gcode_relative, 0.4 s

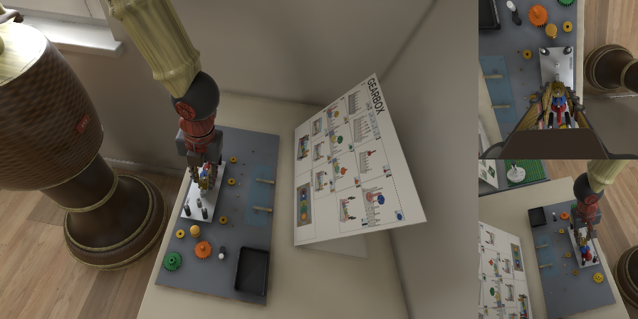R 574 -120 76, -1 0 -100, -100 8 1, 29. Base. Camera 661 -419 606, 0 57 -82, 99 8 6

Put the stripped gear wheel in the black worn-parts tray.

G91 G1 X0.0 Y0.3 Z-4.2 A-0.3 B-0.2 C0.5 S12.4
